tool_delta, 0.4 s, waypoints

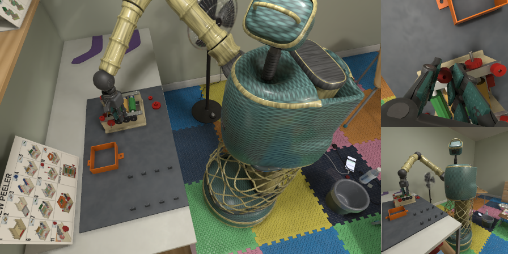R -390 856 710, 0 100 -1, -92 0 39, 22. Base. Camera 1012, -3 81 59, 100 4 0

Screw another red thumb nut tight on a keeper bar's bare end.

R467473493500499439491 B500500500
